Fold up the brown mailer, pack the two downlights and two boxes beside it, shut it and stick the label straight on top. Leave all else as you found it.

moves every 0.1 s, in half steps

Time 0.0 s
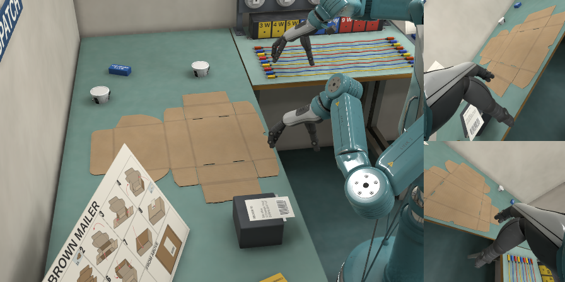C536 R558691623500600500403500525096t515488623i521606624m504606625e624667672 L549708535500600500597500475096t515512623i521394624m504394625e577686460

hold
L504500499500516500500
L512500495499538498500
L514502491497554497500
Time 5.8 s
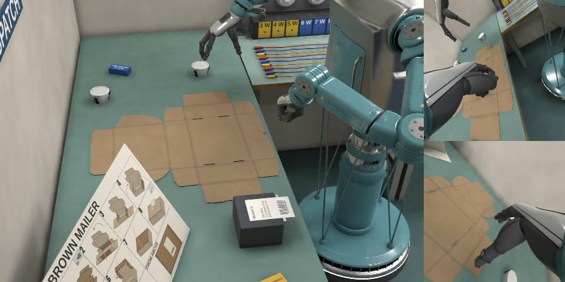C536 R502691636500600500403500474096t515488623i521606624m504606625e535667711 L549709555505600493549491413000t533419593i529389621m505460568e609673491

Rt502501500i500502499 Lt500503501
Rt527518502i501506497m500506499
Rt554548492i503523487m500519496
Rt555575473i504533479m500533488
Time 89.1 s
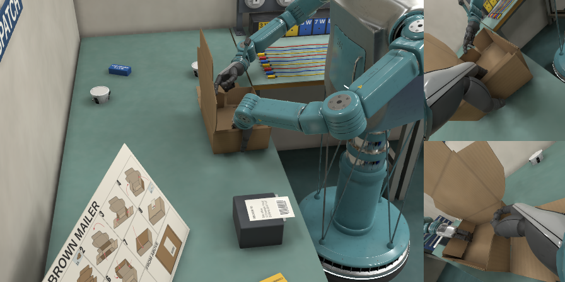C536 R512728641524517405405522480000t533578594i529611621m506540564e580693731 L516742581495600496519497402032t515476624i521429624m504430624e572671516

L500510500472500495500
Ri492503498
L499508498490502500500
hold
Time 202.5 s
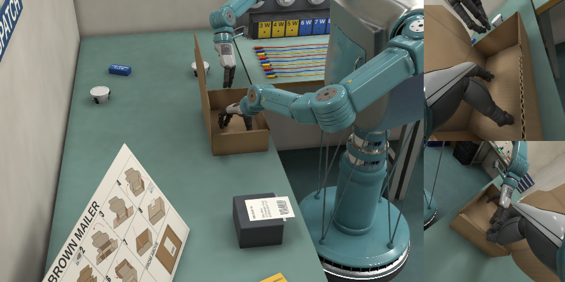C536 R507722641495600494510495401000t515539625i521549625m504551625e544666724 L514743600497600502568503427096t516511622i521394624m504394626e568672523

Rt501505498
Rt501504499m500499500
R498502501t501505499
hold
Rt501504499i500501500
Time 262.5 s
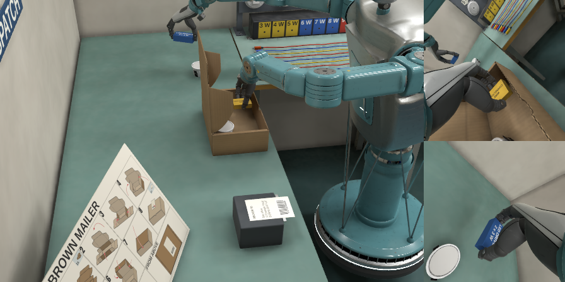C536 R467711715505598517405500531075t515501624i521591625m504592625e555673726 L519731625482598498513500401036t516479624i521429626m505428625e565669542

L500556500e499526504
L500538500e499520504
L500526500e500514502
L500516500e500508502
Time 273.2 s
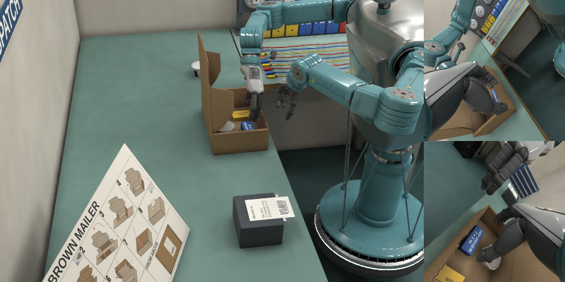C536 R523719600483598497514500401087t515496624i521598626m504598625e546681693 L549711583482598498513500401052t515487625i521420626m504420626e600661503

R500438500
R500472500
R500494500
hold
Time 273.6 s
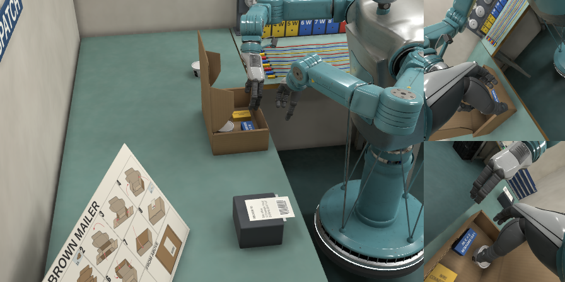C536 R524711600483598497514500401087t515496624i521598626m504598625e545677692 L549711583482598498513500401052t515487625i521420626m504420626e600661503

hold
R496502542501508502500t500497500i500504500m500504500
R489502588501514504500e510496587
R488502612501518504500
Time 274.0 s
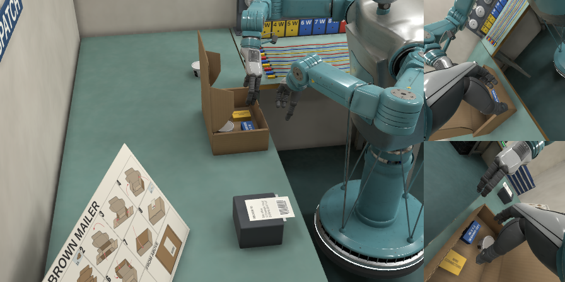C536 R522711612480598499507500400094t515493624i521602626m504601625e546676701 L549711583482598498513500401052t515487625i521420626m504420626e600661503

R489502615501518504500
R489502615501518504500
R487502616501518504500
R485502616501518504500e548496592
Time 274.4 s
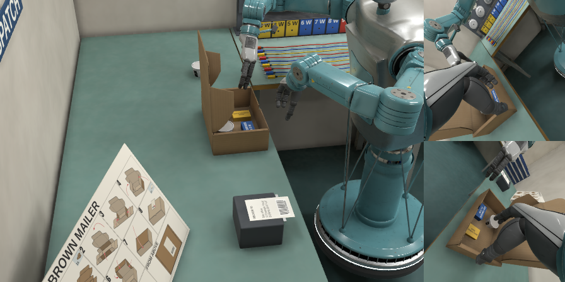C536 R520711637477597502493501400094t515492624i521602626m504602625e554677723 L549711583482598498513500401052t515487625i521420626m504420626e600661503

R479502614503518503500
R470502610503518503500
R458502607501518504500
R447502602501520504500
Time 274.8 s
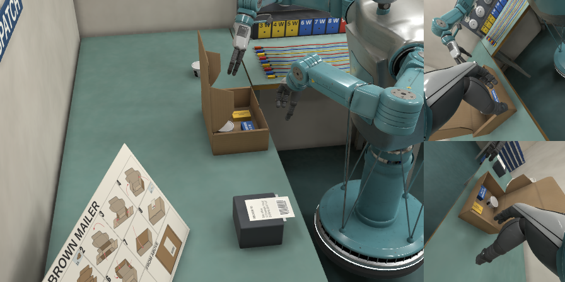C536 R512712661474596506480501402094t515492624i521602626m504602625e565677739 L549711583482598498513500401052t515487625i521420626m504420626e600661503

R439502599501520504500
R434504595503518505500e525494524
R432502595502518507500
R433500593502518507500
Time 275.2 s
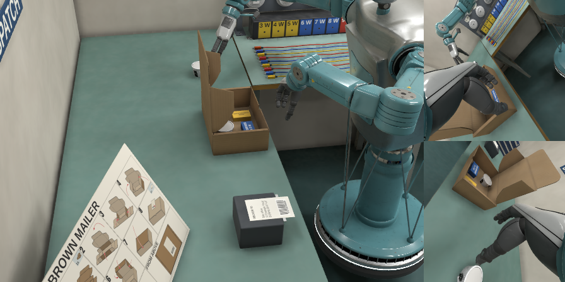C536 R498712682472595511466501406094t515492624i521602626m504602625e571677745 L549711583482598498513500401052t515487625i521420626m504420626e600661503

R433504593501520504500
R433510593501520504500
R438520588502518507500
R456546562503514505500
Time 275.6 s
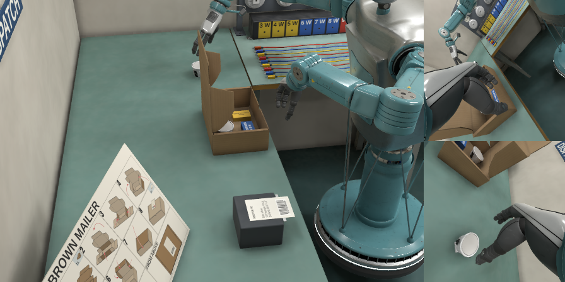C536 R485715701471594516454500411094t515492624i521602626m504602625e572678745 L549711583482598498513500401052t515487625i521420626m504420626e600661503

R476566533501510502500
R489550512
hold
hold
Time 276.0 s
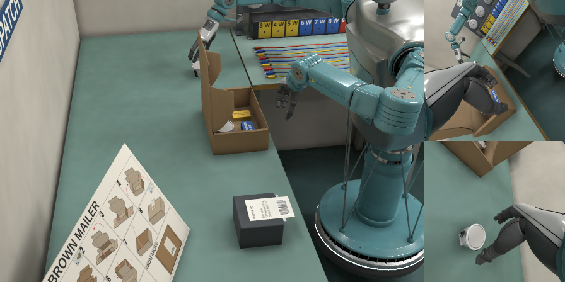C536 R483723704471594517451500413094t515492624i521602626m504602625e572681745 L549711583482598498513500401052t515487625i521420626m504420626e600661503

hold
hold
hold
R500530502500500502500e503502503
R499558504
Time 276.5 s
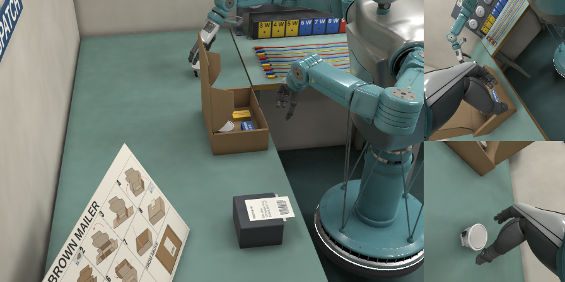C536 R483728704470594517451500413094t515492624i521602626m504602625e572681745 L549711583482598498513500401052t515487625i521420626m504420626e600661503

R499560504
R500548500
R500538500
R500534500
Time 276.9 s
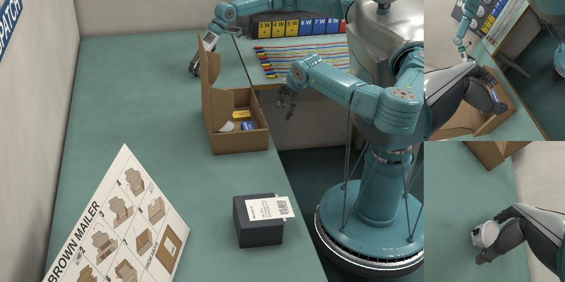C536 R482738705470594517451500413094t515492624i521602626m504602625e572685745 L549711583482598498513500401052t515487625i521420626m504420626e600661503

R500522500
R500508500
hold
hold
Rt500505500i500498500m500494500
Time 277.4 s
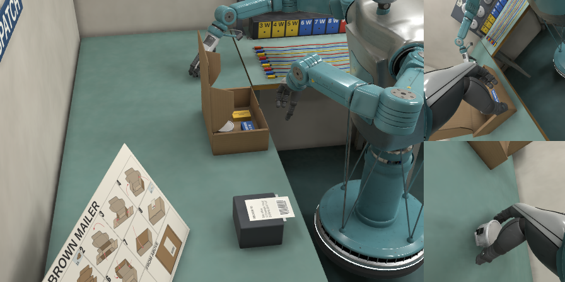C536 R483740705470594517451500413094t515493624i521601626m504602625e572686745 L549711583482598498513500401052t515487625i521420626m504420626e600661503

hold
Rt500505500i500497499m500495500
Rt500505500i500496499m500495500
Rt500505500i500496500m500495500
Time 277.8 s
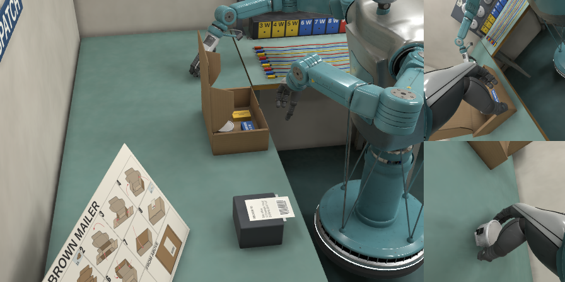C536 R483740705470594517451500413080t515500624i521596625m504594625e572686745 L549711583482598498513500401052t515487625i521420626m504420626e600661503

Rt500505500i500494500m500495500
Rt500505500i500494500m500495500
Rt500505500i500495500m500495500
Rt500505500i500494500m500495500
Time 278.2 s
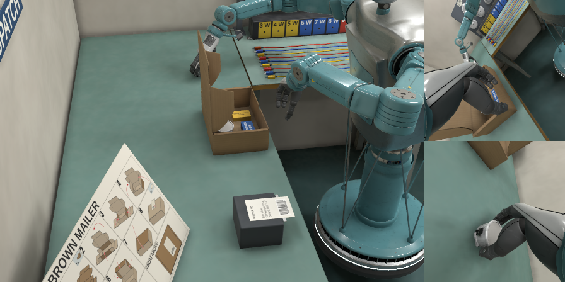C536 R483739705470594517451500413067t515506624i521589625m504588625e572686745 L549711583482598498513500401052t515487625i521420626m504420626e600661503

Rt500504500i500494500m500495500
Rt500499500i500495500m500500501
Rt500499500i500495500m500501500
Ri500495500
Rt500505500i500498500m500498499
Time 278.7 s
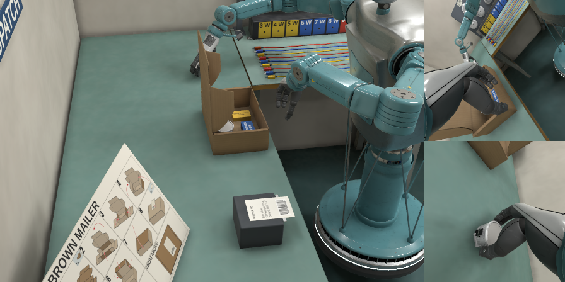C536 R483739705470594517451500413065t515505624i521583625m504587625e572686745 L549711583482598498513500401052t515487625i521420626m504420626e600661503

Rt500511500i500497500m500496500
Rt501516500i500493500m500495500
R500494500t500512500m500494500
R500484500t500512499i500492499m500490499
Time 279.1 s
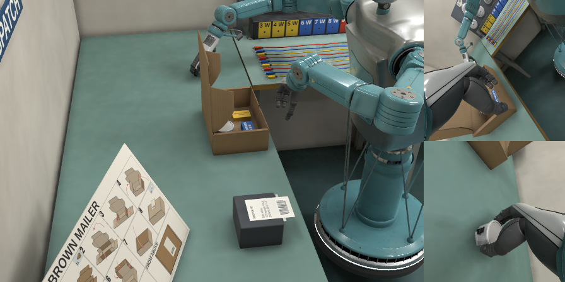C536 R483739705470594517451500413057t516511625i521580625m504588626e572686745 L549711583482598498513500401052t515487625i521420626m504420626e600661503

R500464500
R500440500
R500422498
R500414498
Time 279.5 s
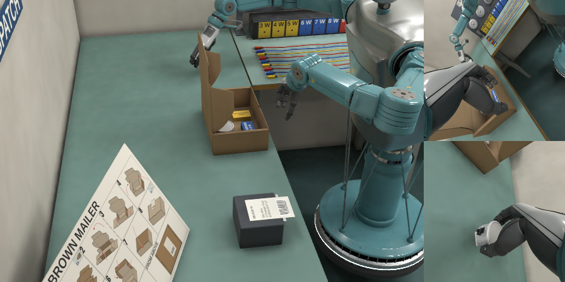C536 R483728704470594517451500413057t516510624i521579625m503586626e572682745 L549711583482598498513500401052t515487625i521420626m504420626e600661503

R500416500
R500422502e494468499
R500446500
R500474500
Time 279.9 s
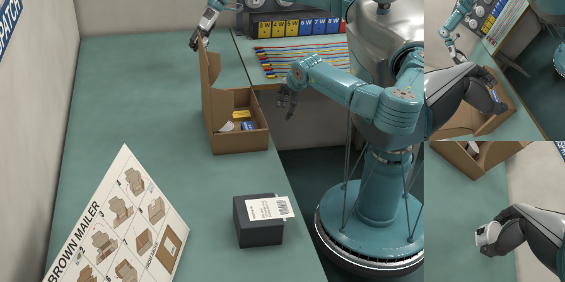C536 R483712705470594517451500413057t516510624i521579625m503586626e572676745 L549711583482598498513500401052t515487625i521420626m504420626e600661503

hold
hold
hold
R543500500
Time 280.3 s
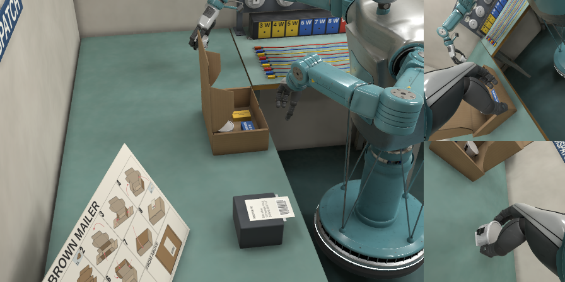C536 R483711704470594517451500413057t516510624i521579625m503586626e571676745 L549711583482598498513500401052t515487625i521420626m504420626e600661503

R585500496500498500500
R596500467500496500500
R580502431
R556504404500498498500
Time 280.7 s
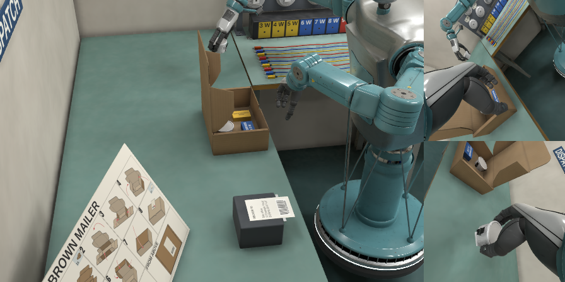C536 R502711695469594516453500412057t516510624i521579625m503586626e581676752 L549711583482598498513500401052t515487625i521420626m504420626e600661503

R536502391500496498500
R527502385t499513499m501491499e451500466
R526502385498496500500e445498456
R526500385e442502449
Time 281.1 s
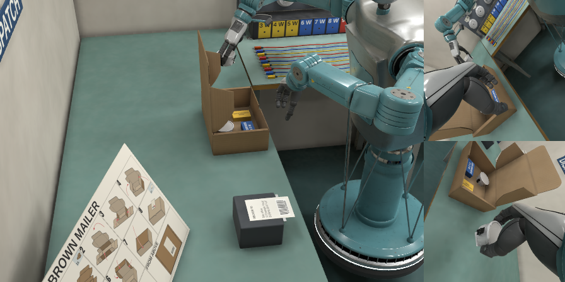C536 R507712670469594516455500411057t515510624i521579625m504586626e572676746 L549711583482598498513500401052t515487625i521420626m504420626e600661503

R526502385e439504438
R524502384500496500500
R524500384
R525502387500496500500
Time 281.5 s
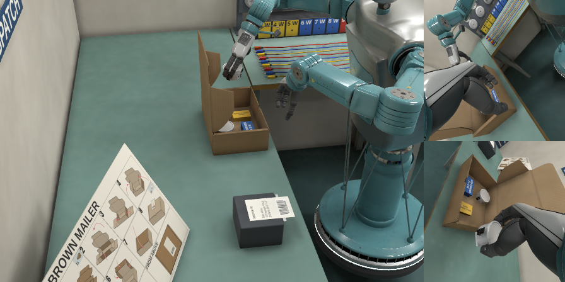C536 R512712645469594515457500410057t515510624i521579625m504586626e558677731 L549711583482598498513500401052t515487625i521420626m504420626e600661503

R518502389
R489502399498498500500
R456500416498496500500e468494418
R433504447
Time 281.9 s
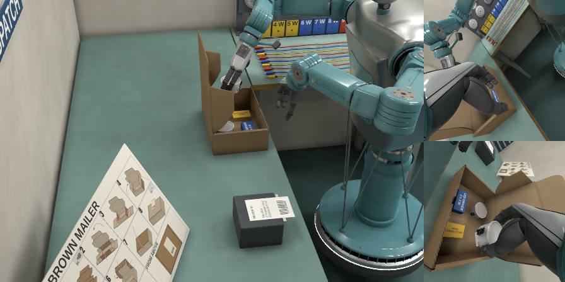C536 R508713625470594514459501409057t515510624i521579625m504586626e549678712 L549711583482598498513500401052t515487625i521420626m504420626e600661503

R426508476500498502500
R448508494
hold
hold
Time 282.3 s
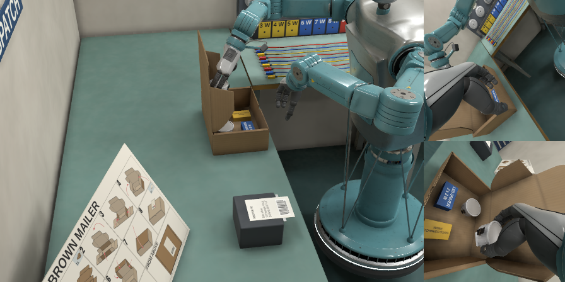C536 R499714623469594514459500409057t515510624i521579625m504586626e547678706 L549711583482598498513500401052t515487625i521420626m504420626e600661503

hold
R500516502
R498534500
R498552500
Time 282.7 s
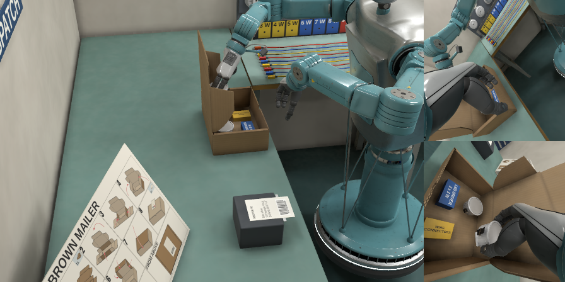C536 R499719623469594514459500409057t515510624i521579625m504586626e548680706 L549711583482598498513500401052t515487625i521420626m504420626e600661503

R500564500
R502572500
R500570500e506530501
R500554500
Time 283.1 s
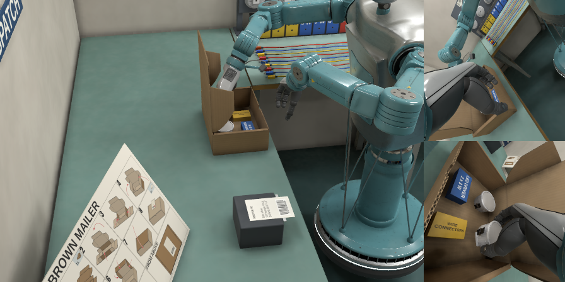C536 R499733623469594514459500409057t515510624i521579625m504586626e549687706 L549711583482598498513500401052t515487625i521420626m504420626e600661503

R500538500
R500524500
R500516500
R500510500
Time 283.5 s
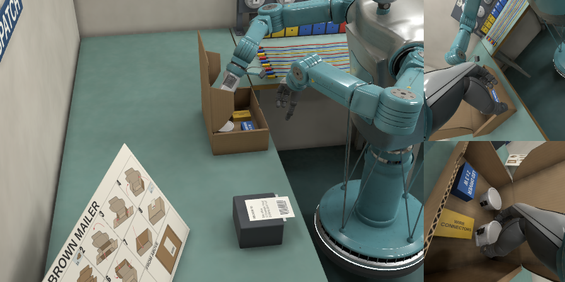C536 R499738623469594514459500409057t515510624i521579625m504586626e549690706 L549711583482598498513500401052t515487625i521420626m504420626e600661503

R500506500
hold
hold
R502500500t501510500i499496500m500493499
Rt500503500i500499500m500498500
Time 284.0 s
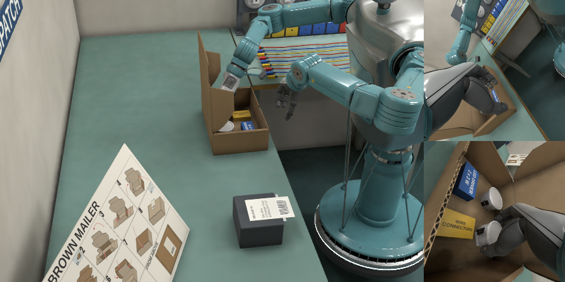C536 R499739623469594514459500409057t515510625i521579625m504586626e550690706 L549711583482598498513500401052t515487625i521420626m504420626e600661503

Rt500499500i500501500m500501500
Rt500499500i500501500m500501500
Rt500499500i500502500m500502500
Rt500498500i500502500m500502500
Rt500494500i500507500m500506500
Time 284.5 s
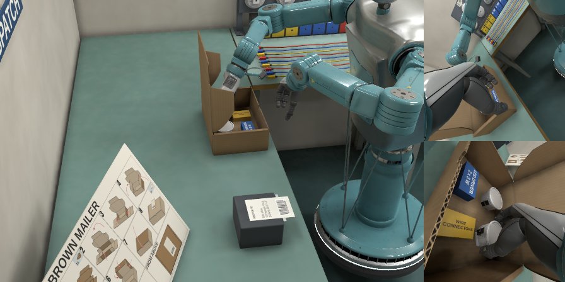C536 R499739623469594514459500409062t515508624i521581625m504589626e550690706 L549711583482598498513500401052t515487625i521420626m504420626e600661503

Rt500493500i500511500m500506500
Rt500495500m500503500
Rm500499500
hold
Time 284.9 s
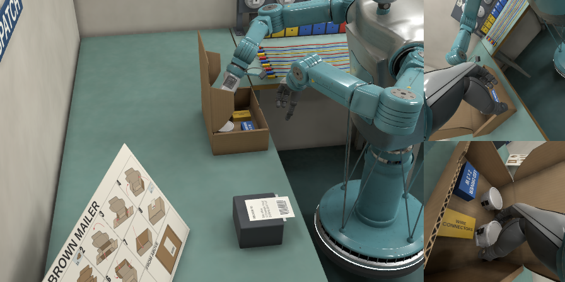C536 R499739623469594514459500409076t515501625i521592625m504593626e550690706 L549711583482598498513500401052t515487625i521420626m504420626e600661503

R500492500
R500478500m500500499
R500454500
R498432500
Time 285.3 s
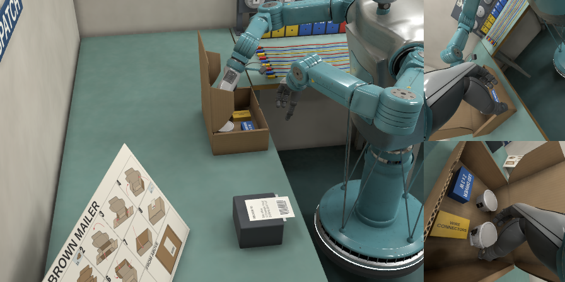C536 R499732623469594514459500409076t515501624i521592625m504592625e549688706 L549711583482598498513500401052t515487625i521420626m504420626e600661503

R498416500
R500412500
R502418500e494452499
R500430500
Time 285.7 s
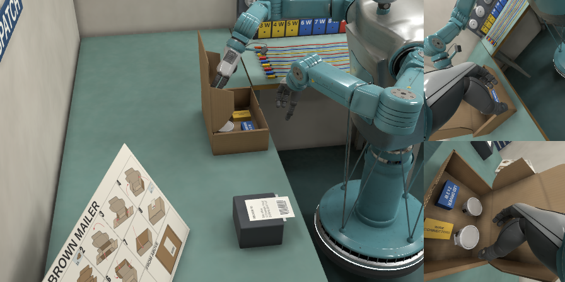C536 R499714623469594514459500409076t515501624i521592625m504593625e548679706 L549711583482598498513500401052t515487625i521420626m504420626e600661503

R500458500
hold
R500500500
hold
R504494501499502498500t500497500i500503500m500503500 L496494501502498500500t500502500i500498500m500498500
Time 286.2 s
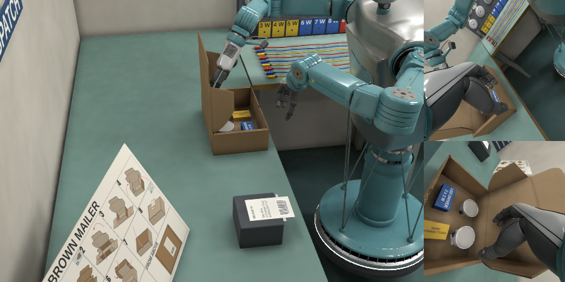C536 R499710623469594514459500409076t515501624i521592625m504593625e547676706 L549711583482598498513500401052t515487625i521420626m504420626e600661503

R523472506485512486500t500493500i500507500m500507500 L468468505506482501500
R542448512471524475500t500494500 L438438508509464504500
R551436520462530468500 L423420512513454507500
R547432526463532466500 L419418513515450508500e478456524
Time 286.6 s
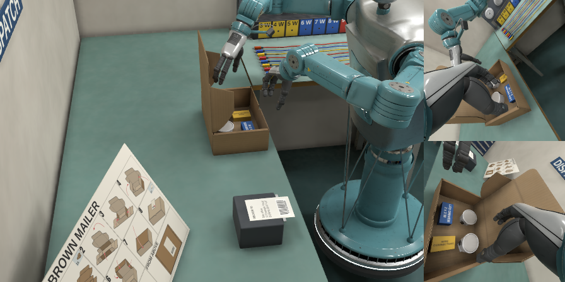C536 R507701625485599500446491417089t515494624i521599625m504599625e549675712 L538700585480598500535507406055t515488625i521418626m504418626e597657506

R532430537463532466500 L417416513515450508500e479452528
R516430547463530466500 L417416513514450510500e475450535
R494434558463530466500 L417416513514450510500
R478442565463532466500 L417416513515450508500
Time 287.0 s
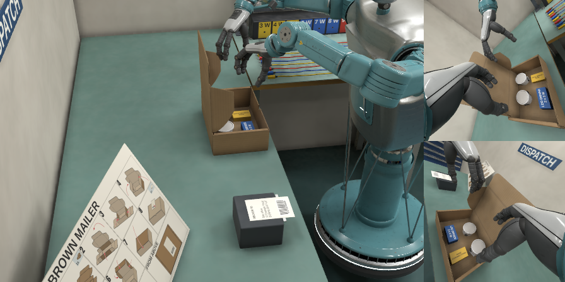C536 R512686634506596473425486435090t515494624i521599625m504599625e554674723 L519682588474597502566519427055t515488625i521418626m504418626e592647513

R458460564462532468500 L417416513515450508500
R443480558462530468500e521514534 L416416515514448510500
R433514541463530466500e516528520 L412418514514448510500
R429542522463532466500e509540506 L408426515514450510500
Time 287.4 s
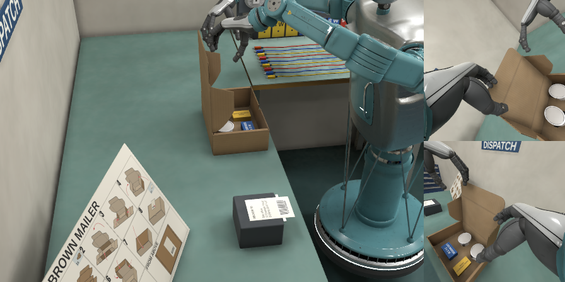C536 R502681645518581444410491458090t515494624i521599625m504599625e558678730 L501664591469595502586529459055t515488625i521418626m504418626e585637526

R431560506462532468500e505548497 L399442517515450508500
R441564496466528471500 L393460518513450507500
R468558478479518483500 L395480516512452509500
R498546458 L406498515510458509500e457512609
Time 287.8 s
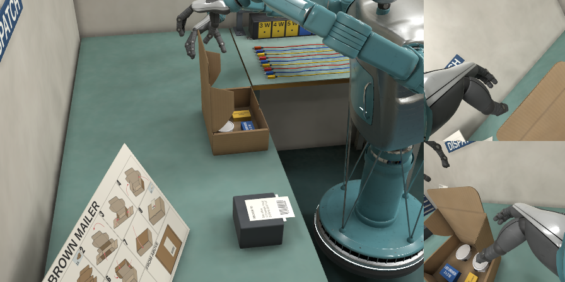C536 R490693643520562424403503477090t515494624i521599625m504599625e558687728 L479654595464593499593536495055t515488625i521418626m504418626e575634548

R512538449 L445520507505474505500
R515536454500500500500 L483538504
R509522471 L500546498
L502544499
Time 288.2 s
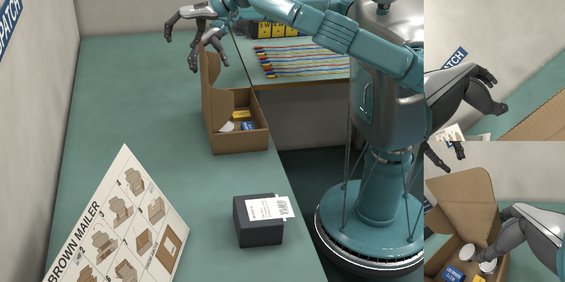C536 R492700634520561424403503477090t515494624i521599625m504599625e557691725 L472660596462592497592538507055t515488625i521418626m504418626e571637555

L502528500
R500500500
hold
hold
Rt500503500i500497500m500496500
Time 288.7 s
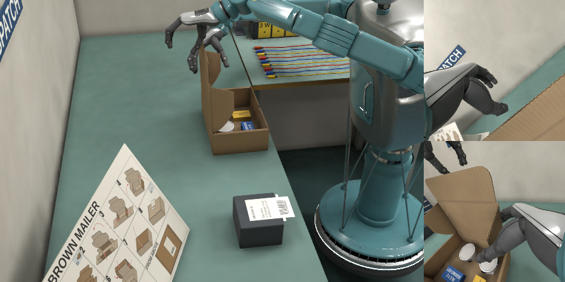C536 R492700634519562424403503477090t515494624i521599625m504599625e557691725 L472664596462592497592538506055t515488625i521418626m504418626e571638554

Rt500505500i500494500m500494500
Rm500494500
Rt500504500i500495500m500494500
Rt500504500i500495500m500495500
